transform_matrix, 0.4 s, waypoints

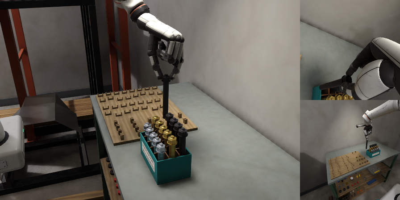R 664 -209 273, -11 -17 -98, 82 -57 1, 7, tips 21 48 176, 22 88 178, 10 64 89, -14 61 80, -31 60 72. Base. Camera 284 -982 553, 35 85 -40, 92 -39 -3
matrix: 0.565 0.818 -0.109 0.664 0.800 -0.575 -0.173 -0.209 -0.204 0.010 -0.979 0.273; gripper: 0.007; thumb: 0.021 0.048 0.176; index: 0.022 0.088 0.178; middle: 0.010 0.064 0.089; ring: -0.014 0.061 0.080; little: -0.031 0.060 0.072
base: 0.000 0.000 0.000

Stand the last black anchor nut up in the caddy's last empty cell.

matrix: 0.566 0.817 -0.109 0.654 0.797 -0.576 -0.183 -0.232 -0.213 0.017 -0.977 0.273; gripper: 0.000; thumb: 0.022 0.062 0.172; index: 0.024 0.075 0.174; middle: 0.010 0.064 0.090; ring: -0.014 0.060 0.080
